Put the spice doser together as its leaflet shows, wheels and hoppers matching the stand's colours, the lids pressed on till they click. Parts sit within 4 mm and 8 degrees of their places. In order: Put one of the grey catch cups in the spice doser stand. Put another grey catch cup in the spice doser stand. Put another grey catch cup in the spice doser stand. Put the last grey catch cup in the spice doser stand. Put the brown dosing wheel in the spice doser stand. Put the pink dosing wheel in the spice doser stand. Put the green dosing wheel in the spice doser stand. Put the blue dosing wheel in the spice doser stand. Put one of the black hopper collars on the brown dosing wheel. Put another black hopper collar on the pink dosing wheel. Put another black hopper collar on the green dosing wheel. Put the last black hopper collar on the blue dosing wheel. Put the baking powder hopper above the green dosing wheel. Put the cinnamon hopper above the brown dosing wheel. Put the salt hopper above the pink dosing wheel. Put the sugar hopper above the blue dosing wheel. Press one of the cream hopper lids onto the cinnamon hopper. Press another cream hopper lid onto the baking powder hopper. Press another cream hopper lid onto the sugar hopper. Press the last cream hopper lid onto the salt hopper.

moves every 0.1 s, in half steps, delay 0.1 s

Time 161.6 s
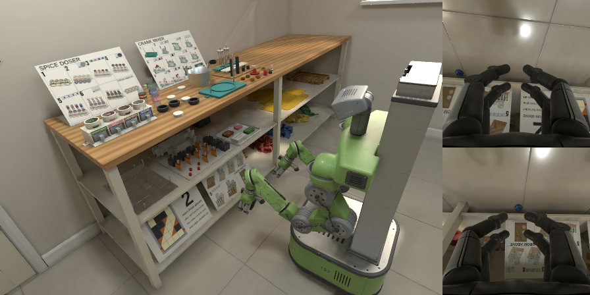C532 R572761577465590526439500421027t518479646i518521647m482522647r482479647e650743525 L515762503484598512440500420020t518518646i518482646m482483646r482517646e580735454

R500500500 B470479571
B468478577
B467476581
B466475583
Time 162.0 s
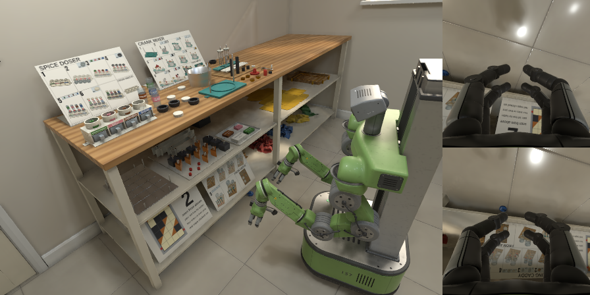C532 R567762562461590519456500410027t518479646i518521647m482522647r482479647e654743527 L526762478482598509457500410020t518518646i518482646m482483646r482517646e599736443

B466475584
B467475583
B468476579
B470478573
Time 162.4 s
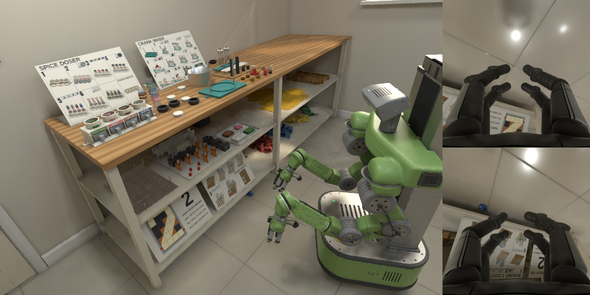C532 R565762543457590509478500402027t518479646i518521647m482522647r482479647e658743529 L545762452481598505479500402020t518518646i518482646m482483646r482517646e624736436

B473481566
B476484557
B480487548
B485490537
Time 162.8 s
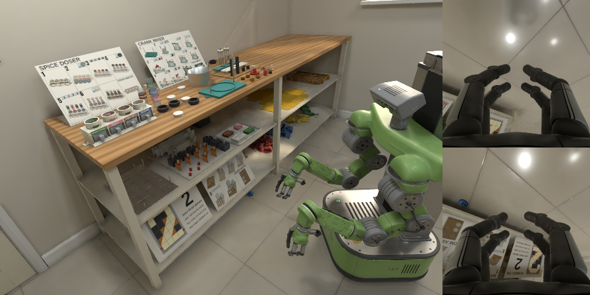C532 R567762528456590501497500400027t518479646i518521647m482522647r482479647e661743532 L565762435480598501498500400020t518518646i518482646m482483646r482517646e646736434

B490493525
B494496512
hold
hold
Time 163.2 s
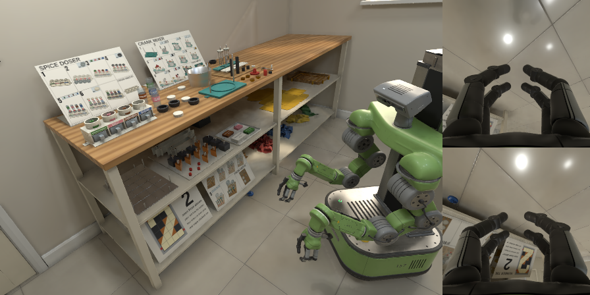C532 R568762522456590498505500400027t518479646i518521647m482522647r482479647e662743534 L573762429480598499506500400020t518518646i518482646m482483646r482517646e654736434

hold
hold
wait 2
Re493512500 Le500498500
Rt500501500i500499500m500499500r500501500
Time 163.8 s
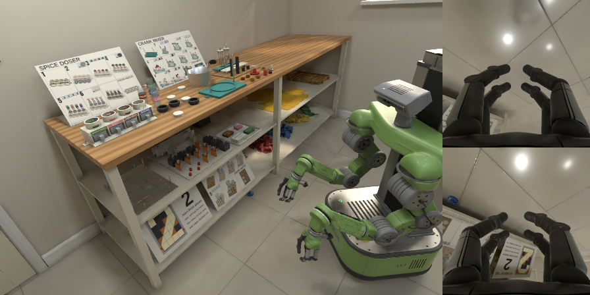C532 R568762522456590498505500400027t518479646i518521647m482522647r482479647e662743534 L573762429480598499506500400020t518518646i518482646m482483646r482517646e654736434

R497504514501504502500t500504500i500495500m500495500r500505500
R492512533501512502500
R487524557502520503500t500504500i500495500m500495500r500505500
R481530574501526506500t500504500i500495500m500495500r500505500
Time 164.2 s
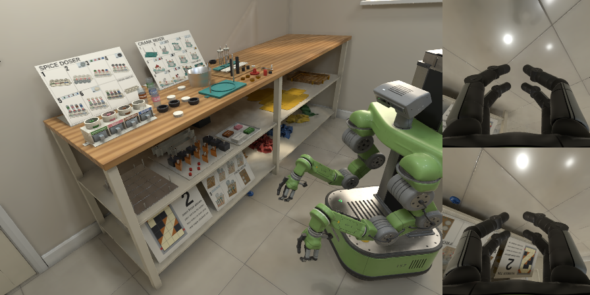C532 R568763525456590499502500400020t518482646i518518647m482518647r482482647e661746534 L574762429480598499506500400020t518518646i518482646m482483646r482517646e655735434

R480536587501530506500t500504500i500495500m500495500r500505500
R478540595504532507500t500504500i500495500m500495500r500505500
R475542599504534507500t500504500i500495500m500495500r500505500
R473544600504536507500t500504500i500495500m500495500r500505500
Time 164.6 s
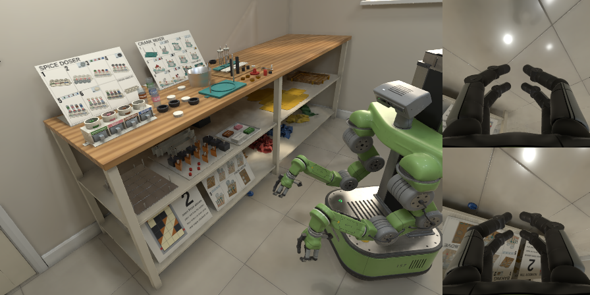C532 R563770542454588509482501402010t518487646i518513647m482513647r482487647e661749534 L573762429480598499506500400020t518518646i518482646m482483646r482517646e655735434

R474546597502536508500t500504500i500495500m500495500r500505500
R474548597505534509500t500504500i500495500m500495500r500505500
R474550597505534509500t500504500i500495500m500495500r500504500
R473552595505536509500t500504501
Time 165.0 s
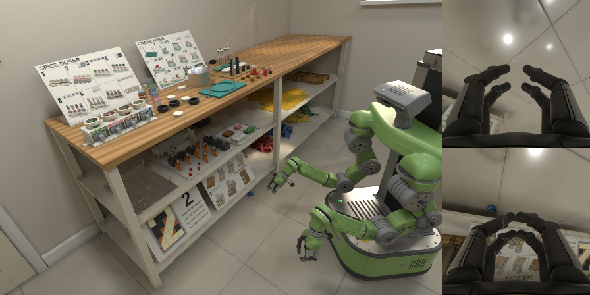C532 R558780563453586522459501409000t518491646i518507647m482508647r482493647e657753535 L573762429480598499506500400020t518518646i518482646m482483646r482517646e655735434

R472556594504536507500t500503499i500494498m500494498r500506498
R472558589504534507500t500506497i500490495m500489495r500511495
R471568580506526510500t500504498i500493497m500493497r500507497
R472578570510514513500t500505498i500493497m500493497r500508497
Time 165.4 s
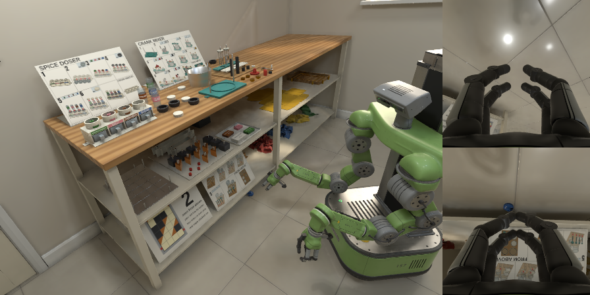C532 R552791582457583535438501421000t518493647i518506647m482506647r482494647e651755538 L573762429480598499506500400020t518518646i518482646m482483646r482517646e655735434

R472586554510506513500
R473588537510502513500t500504498i500494497r500507497e490504506
R473580525513500513500e490500503
R474570523515498517500m500494497r500506497e489500504
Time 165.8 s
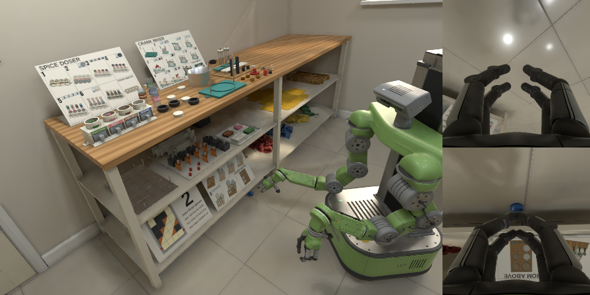C532 R546808594453578542433500426000t518493647i518505647m482506647r482494647e647758540 L574762429480598499506500400020t518518646i518482646m482483646r482517646e655735434

R474558523516498519500e487502505
R477548521515500517500t500503498e482500506
R480536517514500515500e482500506
R481526511512498512500i500495497m500494497
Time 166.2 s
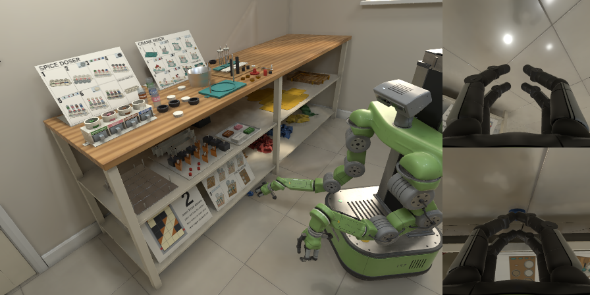C532 R540820599445568550433500426000t518493647i518505647m482506647r482494647e644758542 L573762429480598499506500400020t518518646i518482646m482483646r482517646e655735434

R490514506507498508500i500495498
Rm500495497r500505497
hold
Ri500495498
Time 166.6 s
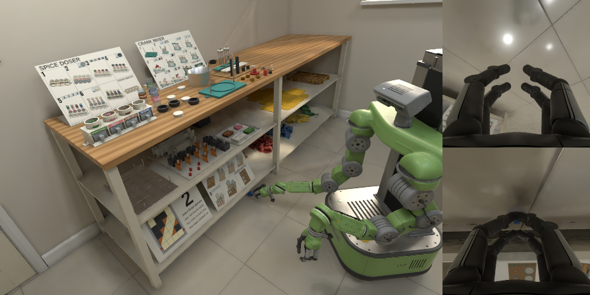C532 R538824601442562553433500426000t518493646i518505647m482506647r482494647e642758542 L573762429480598499506500400020t518518646i518482646m482483646r482517646e655735434

Rt500503499
hold
Rm500495498
R497498499
Ri500496498r500504498
Rm500496498
hold
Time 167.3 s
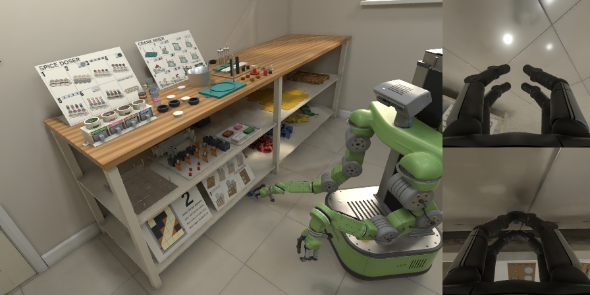C532 R537824601441562553433500426000t518493646i518506646m482506646r482494646e641758542 L573762429480598499506500400020t518518646i518482646m482483646r482517646e655735434

Rt500502498
R498498504501500502500
R488496512507500508500
R479496520512500512500
R472500524513500513500t500503499
R472504524509500511500
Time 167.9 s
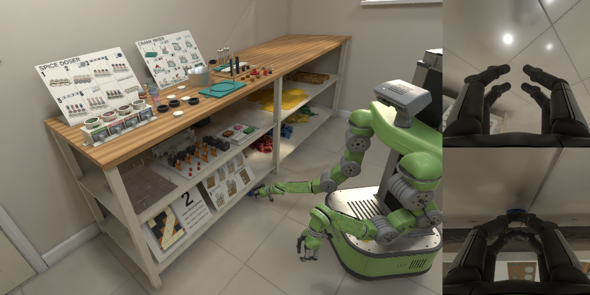C532 R535824603439557555433500426000t518492646i518505646m482506646r482494646e640758543 L573762429480598499506500400020t518518646i518482646m482483646r482517646e655735434

R479504520504500507500
R485502514502500503500
R491502508m500496498
R495504503
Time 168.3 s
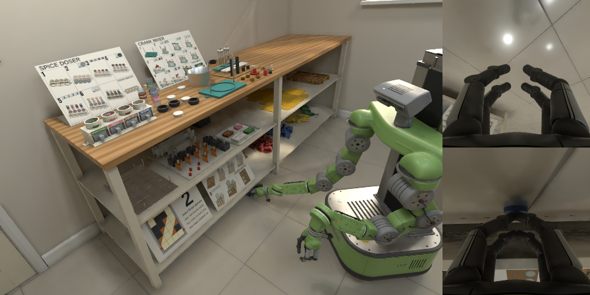C532 R530824607436551557433500426000t518492646i518505646m482506646r482494646e634757546 L573762429480598499506500400020t518518646i518482646m482483646r482517646e655735434

hold
Rt500505498i500493497m500492497r500508497
Rt500507498i500491496m500490496r500510496
Rt500508497i500489495m500488495r500511495
R504502500t500509496i500488494m500487494r500513494
R510502494499500498500t500510496i500486494m500485494r500514494
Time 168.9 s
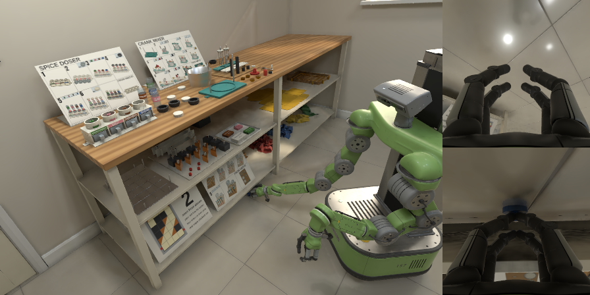C532 R529825608436551557433500425000t518493646i518505646m482506646r482494646e633757546 L574762429480598499506500400020t518518646i518482646m482483646r482517646e655735434

R516502488497500495500t500511496i500485493m500484493r500516493
R522502482494500494500
R524502478492502491500
R528502476487502487500
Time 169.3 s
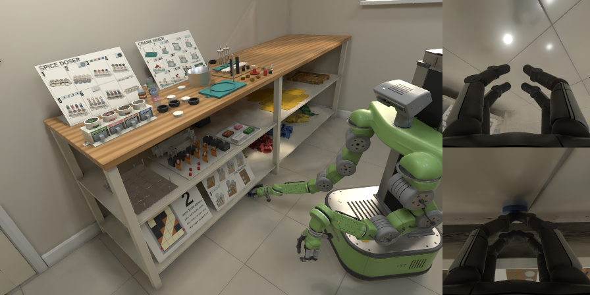C532 R532824606437553556433500425000t518494646i518505646m482505647r482495646e636758545 L573762429480598499506500400020t518518646i518482646m482483646r482517646e655735434

R530502475484500481500
R530502475482500481500t500509496i500486494m500485494r500515494
R527504475482500481500t500508497i500488495m500487495r500513495
R525504476482500481500
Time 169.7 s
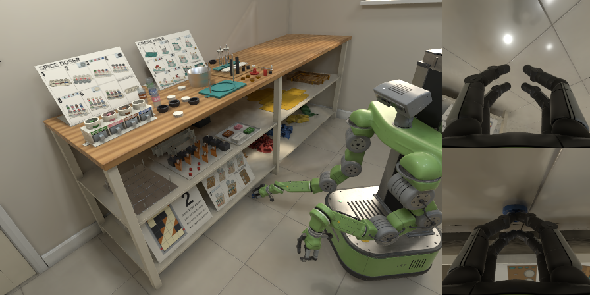C532 R537825601444565551433500426000t518494646i518505646m482506647r482495647e640757543 L573762429480598499506500400020t518518646i518482646m482483646r482517646e655735434

R524504478484498481500t500509496i500486494m500486493r500514493
R520504483487498487500t500510495m500485492r500515492
R513506487492500491500i500484493m500484492r500516492
R508506493494500494500i500484492m500483491e497490502
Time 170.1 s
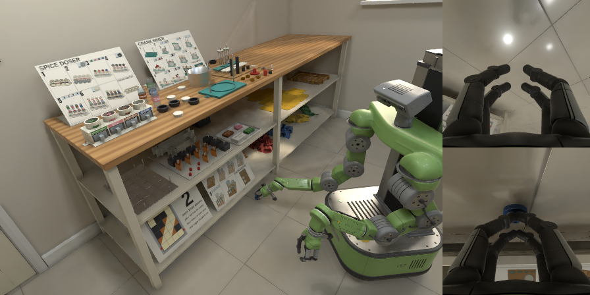C532 R542825597451575544433500426000t518494647i518505647m482506647r482495647e641756543 L573762429480598499506500400020t518518646i518482646m482483646r482517646e655735434

Rt500511495r500517492 Le497504499
hold
hold
hold
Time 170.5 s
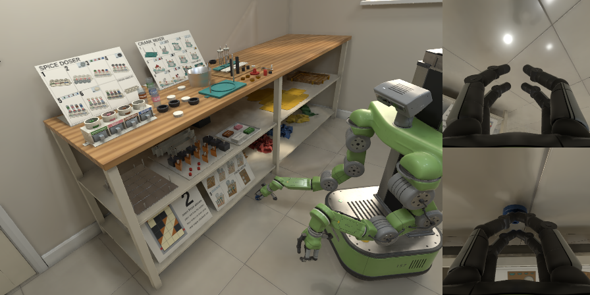C532 R542825597453577542433500426000t518494647i518504646m482505647r482495647e641755543 L573763429480598499506500400020t518518646i518482646m482483646r482517646e655736434

R503502498t500510495i500485493m500484492r500516492
R505500497t500503497i500495496m500494495r500506495
Rt500491499i500509499m500508498r500492498
R500500500t500485500i500516500m500515500r500484500
R491498508498500497500i500516501m500515501r500485501
